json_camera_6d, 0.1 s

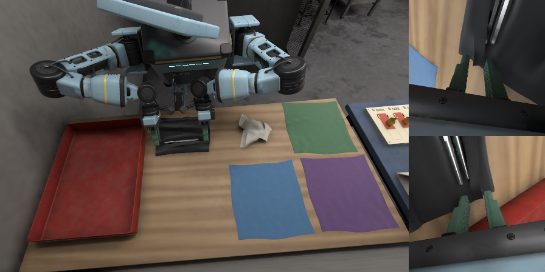R -202 21 825, 9 91 41, 4 41 -91, 24. L 5 1 828, 8 91 41, -5 -40 91, 24. Base. Camera 1597, -4 -51 -86
{"right": {"position": [-0.202, 0.021, 0.825], "rotation": [0.995, -0.096, 0.002, 0.042, 0.410, -0.911], "gripper": 0.024}, "left": {"position": [0.005, 0.001, 0.828], "rotation": [-0.996, 0.090, -0.014, -0.049, -0.403, 0.914], "gripper": 0.024}, "base": [0.000, 0.000, 0.000]}

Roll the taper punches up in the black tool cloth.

{"right": {"position": [-0.202, 0.022, 0.825], "rotation": [0.995, -0.096, 0.002, 0.041, 0.410, -0.911], "gripper": 0.024}, "left": {"position": [0.005, 0.001, 0.828], "rotation": [-0.996, 0.089, -0.014, -0.049, -0.404, 0.914], "gripper": 0.024}, "base": [0.000, 0.000, 0.000]}
